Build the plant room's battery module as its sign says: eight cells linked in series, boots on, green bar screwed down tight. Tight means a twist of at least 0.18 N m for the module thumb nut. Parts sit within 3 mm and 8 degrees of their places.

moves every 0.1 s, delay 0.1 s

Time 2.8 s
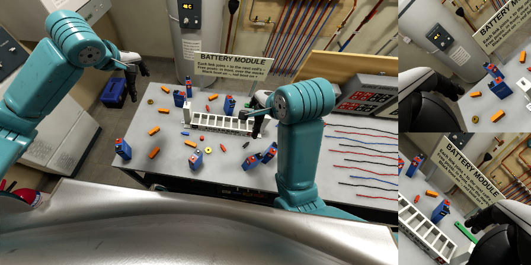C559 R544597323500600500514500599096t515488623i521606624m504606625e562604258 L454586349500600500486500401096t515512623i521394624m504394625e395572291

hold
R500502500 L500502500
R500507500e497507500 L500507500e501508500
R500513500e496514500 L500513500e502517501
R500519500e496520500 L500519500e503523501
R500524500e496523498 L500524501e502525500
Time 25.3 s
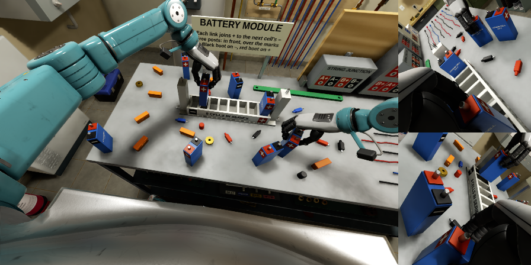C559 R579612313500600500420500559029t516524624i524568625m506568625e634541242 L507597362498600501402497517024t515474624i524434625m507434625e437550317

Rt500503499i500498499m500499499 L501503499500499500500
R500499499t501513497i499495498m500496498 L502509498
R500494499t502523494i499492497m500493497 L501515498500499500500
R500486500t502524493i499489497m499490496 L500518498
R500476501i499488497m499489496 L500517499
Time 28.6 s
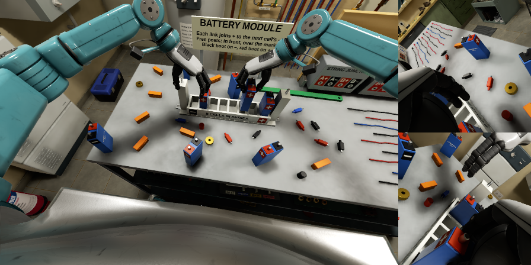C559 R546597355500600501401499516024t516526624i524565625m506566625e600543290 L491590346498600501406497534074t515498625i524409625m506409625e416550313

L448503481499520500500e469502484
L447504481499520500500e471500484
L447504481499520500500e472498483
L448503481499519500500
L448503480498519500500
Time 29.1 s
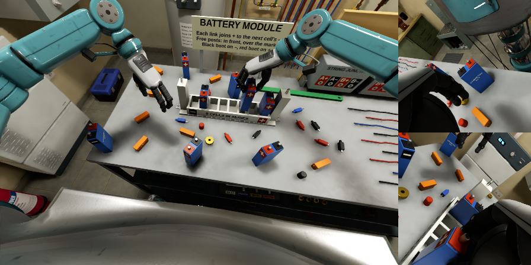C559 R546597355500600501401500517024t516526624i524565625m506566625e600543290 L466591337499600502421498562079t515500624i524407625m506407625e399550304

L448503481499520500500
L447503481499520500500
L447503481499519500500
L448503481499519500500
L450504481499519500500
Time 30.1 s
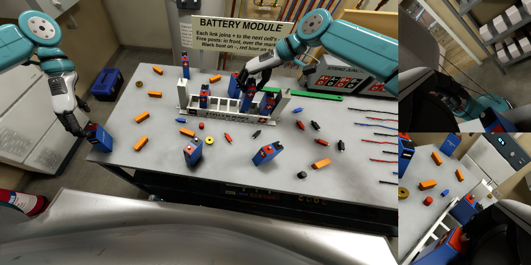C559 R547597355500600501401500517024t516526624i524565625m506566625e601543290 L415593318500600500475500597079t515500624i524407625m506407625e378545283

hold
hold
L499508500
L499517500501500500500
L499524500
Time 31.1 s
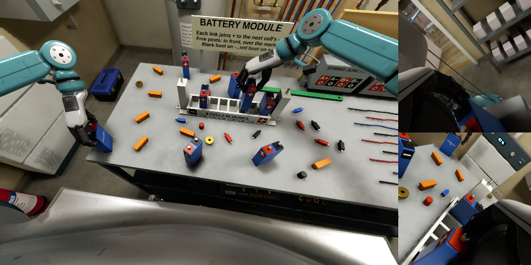C559 R547597355500600501401500517024t516526624i524565625m506566625e601543290 L414608318500600500476500597071t515497624i524411625m506411625e379549283

L500508500t500496500i500505500m500505500
Lt500496500i500505500m500505500
Lt500496500i500505500m500505500
R500499500 Lt500496500i499500500m500500499
R500505500499500500500 Lt499500500i499500500m500501500
R500511499498501500500 L499498500t500492500i499505500m500505499
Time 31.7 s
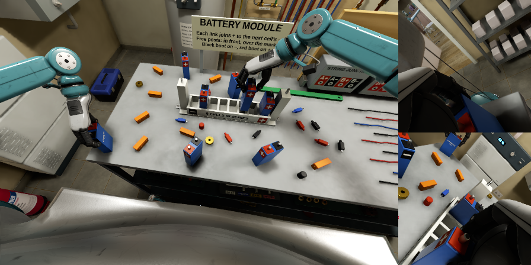C559 R547597355500600501401500517024t516526624i524565625m506566625e600543290 L414612318500600500476500597060t515491624i524417625m506417626e379551283

R499516499 L500493500t501483498i499510499m500510498
R499519499 L500485500t502476497i499514499m500513498
R500517499 L500476500
R501513499 L500470499t501475496i499514498m500513497
R500509500e498502500 L501471499
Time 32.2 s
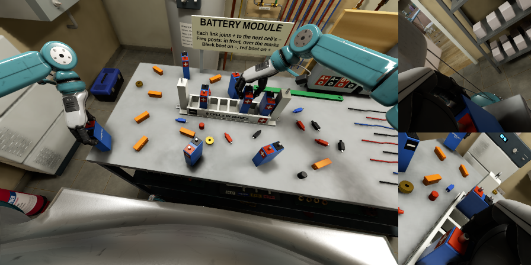C559 R546606355500600499402500517024t515526624i524565625m506566625e599548290 L414607318500600500476500597057t515489625i523418625m506418625e379549282

R500508499e498501501 L500478499i499513499
R500503500 L500488500
hold
hold
hold
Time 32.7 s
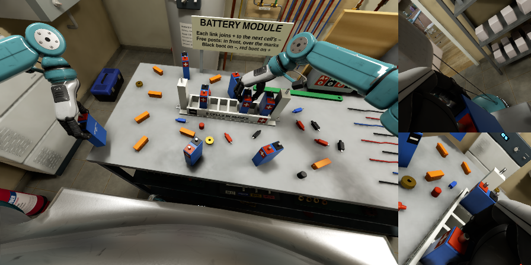C559 R546609355500600499402500518024t516526624i524565625m506565625e598549290 L414599318500600500476500597056t515490625i524418626m507418625e378547283

R500501500t501512497i499494498m500494497
R500500500t499500500i500499500m500499500 L500497499
Rt500499500i500501500m500501500
R501498499t500499500i500502500m500502500
R501492499t500499500i500502500m500503500
R501483500t500498500i500503500m500503500
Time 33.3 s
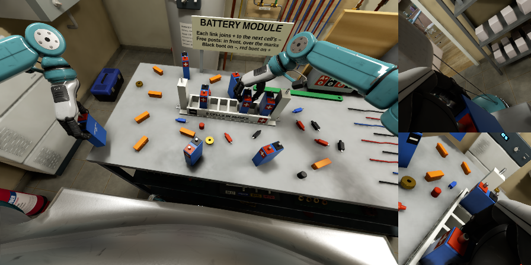C559 R546609355500600499402500518029t516524625i524567626m506568626e598549290 L414599318500600500476500597056t515490625i524418626m507418625e378547282

R500474500t500496500i500505500m500505500
R499471497499499500500t500498500i500503500m500502500
R496477486500498500500t500494500i500507500m500507500
R490486472500495500500t500490500i500511500m500511500e518490489
R480492461500489500500t500485500i500516500m500516500e514494491
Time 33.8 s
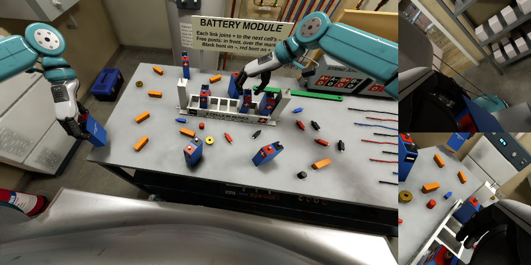C559 R545597351500600500401500516039t515519625i524574626m506574626e602544289 L414599318500600500476500597056t515490625i524418626m507418625e378547282

R469495456499481500500t500482500i500518500m500517500e503497498
R460498457499475500500t500487500e491500506
R456499460500471500500e482501512
R454499461500470500500
R454498461499470500500
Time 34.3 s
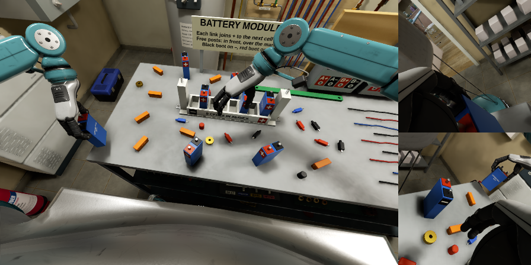C559 R529595332501600500402501481077t515500625i524593626m506592626e601542290 L414599318500600500476500597056t515490625i524418626m507418625e378547282

R455498461499470501500
R456499461500470501500
R459499464500473500500e461500514
R464498469500477500500e463498511
R474499477500483500500e471499507
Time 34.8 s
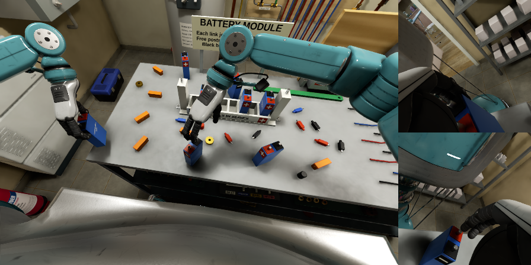C559 R503594310501600500429500430078t515500625i524594626m506593626e583544298 L414598318500600500476500597056t515490625i524418626m507418625e378547282

R483499485500489501500
R492500493499494501500
hold
R500500500500500500500
hold
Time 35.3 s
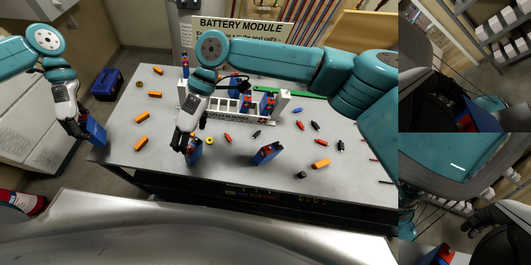C559 R497594305500600499440499420078t515500625i524594626m506593626e573544300 L414599318500600500476500597056t515490625i524418626m507418625e378547282

R500501500
R500508499500502500500
R500516499501503500500
R501522499
R501526499500501500500t500502500i500498500m500498500
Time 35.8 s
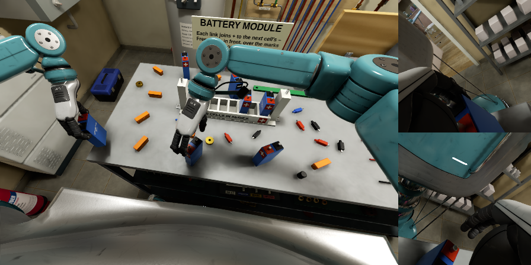C559 R496599305500600500438500421078t515500625i524594626m506593626e574546300 L414599318500600500476500597056t515490625i524418626m507418625e378547282

R501526500t500504500i500496500m500495500 Lt502475496i500512499m499512498
R500523500e498509499
R500518499t500504500i500496500m500495500
R500513500t500503500i500496500m500495500
R500507500t500504500i500496500m500495500
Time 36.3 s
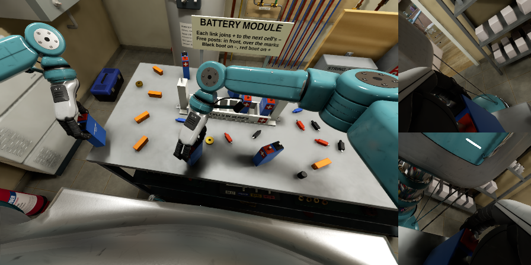C559 R497610304500600500438500422069t515504625i524589626m506587626e573552299 L414598318500600500476500597056t515489625i524418626m506418626e378547282

Ri500496500m500495500
Rt500504500i500496500m500495500
Ri500496500m500500499
R501500500t500504500i500496500
R501499500t500499500i500496500
R501493500t500504500i500498500m500496500
R501485500t500513499i499493499m500492499
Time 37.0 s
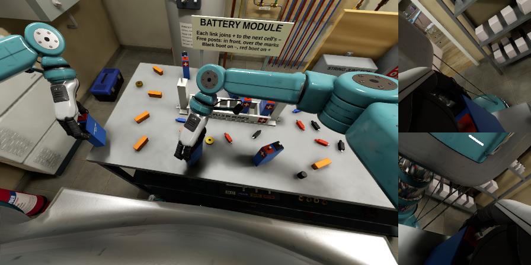C559 R497611304500600500438500422060t515509625i524583626m506584625e573553299 L414598318500600500476500597056t515489625i524418626m506418626e378547282

R500477500t501523497i499490499m500488498
R500472500t501524497i499489499m500488498
R499473499t501525496i499487498m500486497
R500478499
R500486499
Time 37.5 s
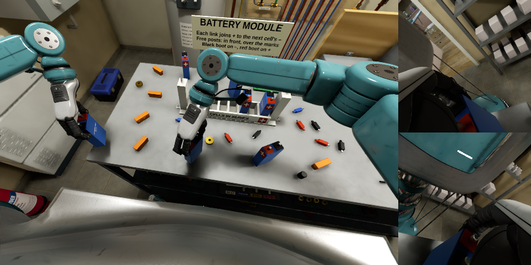C559 R497602304500600500438500422056t515510625i524582625m507582625e574548299 L414598317500600500476500597056t515489625i524418626m506418626e378547282

hold
hold
hold
R502494506500508500500e507494499
R505489513500517500500e515490498
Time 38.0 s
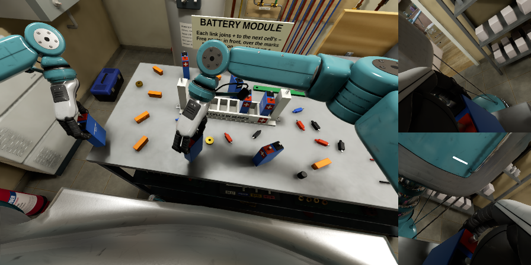C559 R497598304500600500438500422056t515510625i524581625m507582625e574547300 L414598318500600500476500597056t515489625i524418626m506418626e378547282

R509483521501529500500e524487496
R511479527500538500500e530484494
R512475532500543500500e530478493
R512474533500545500500e527475492
R512474533500546500500e523471491
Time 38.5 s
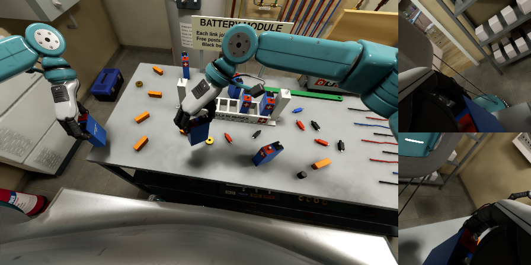C559 R501590316501600500406501466056t515510625i524581625m507582625e586539297 L414599318500600500476500597056t515489625i524418626m506418626e378547282

R513474533500547500500e517469492
R513474533500547500500e511468493
R512474533500547500500e502465495
R512473533500546500500e497467496
R512473532500546500500t502525496i499488499m499487497e490469498
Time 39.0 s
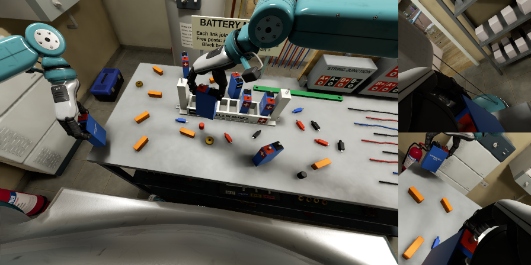C559 R508578334501600499413502549056t515510625i524581625m507582625e594524293 L414599318500600500476500597056t515489625i524418626m506418626e378547282

R512474533499547501500e484472500
R513477534500547501500e477477503
R512486533500546500500e472485506
R512498531500544500500e468494509
R510519525500536500500e471507511
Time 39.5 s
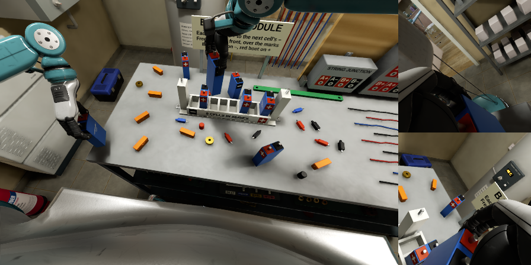C559 R514567352499600498478502598056t516510624i524582625m506582625e585511294 L414599318500600500476500597056t515489625i524418626m506418626e378547282

R507540517500525500500e478518511
R504552508500514500500e485525510 Le500500500
R502551502e492527508
R500539499e495520505
R500525499e496512503
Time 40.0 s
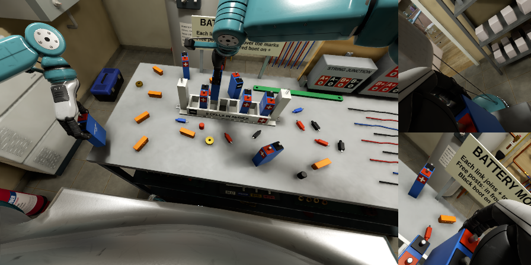C559 R517587360498600498518502598056t516510624i524582625m506582625e575520299 L414599318500600500476500597056t515489625i524418626m506418626e378547282

R500511499
hold
hold
R501497499
hold
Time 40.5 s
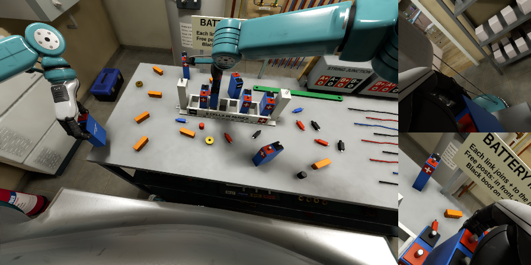C559 R517595360498600498518502598056t516510624i524582625m506582625e574524300 L414599318500600500476500597056t515489625i524418626m506418626e378547282

hold
hold
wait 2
R501503499
R501510499499499500500
R501516499
